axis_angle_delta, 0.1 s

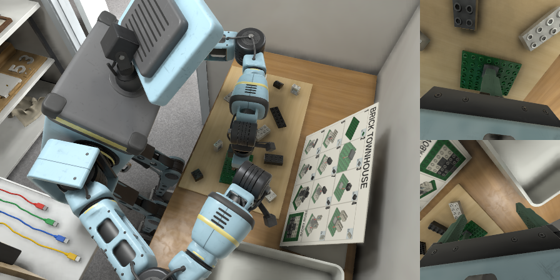R 487 -184 125, -1 -1 -100, -52 -85 1, 110. L 444 -2 34, 1 0 -100, -2 -100 0, 0. Base. Camera 490 -487 986, -16 51 -85, 97 23 -4

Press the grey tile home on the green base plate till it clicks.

right position: 0.1 0.0 -0.1; rotation: 0.24 0.97 -0.01 0.1
left position: 0.0 0.0 -1.0; rotation: -0.08 0.99 0.07 0.3; gripper: 0.0
base: 0.0 0.0 0.0
